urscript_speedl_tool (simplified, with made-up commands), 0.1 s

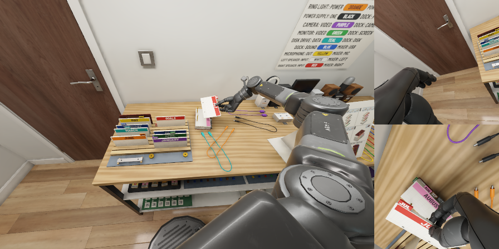R 186 448 604, -97 23 -2, 23 97 11, 0, tips 15 40 124, 24 53 126, 7 54 125, -10 43 56, -22 42 51. L -429 105 -19, 0 100 0, 49 0 -87, 96, tips 15 12 123, 21 -106 124, 4 -106 125, -13 -107 122, -28 -104 102. Base. Head -30 44. Camera 582, 1 71 70, 100 -1 0

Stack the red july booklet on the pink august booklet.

right: speedl(in_tool([0.019, 0.117, -0.030, 0.22, 0.22, 0.27]), a=5)
right: rq_move(255)
right: set_thumb([0.000, 0.000, 0.000])
right: set_index([0.000, 0.000, 0.000])
right: set_middle([0.000, 0.000, 0.000])
right: set_ring([0.000, 0.000, 0.000])
right: set_little([0.000, 0.000, 0.000])
left: speedl(in_tool([0.000, 0.000, 0.000, 0.00, 0.00, 0.00]), a=5)
left: rq_move(0)
left: set_thumb([0.000, 0.000, 0.000])
left: set_index([0.000, 0.000, 0.000])
left: set_middle([0.000, 0.000, 0.000])
left: set_ring([0.000, 0.000, 0.000])
left: set_little([0.000, 0.000, 0.000])
set_base([0.000, 0.000, 0.00])
set_head([0.00, 0.00])
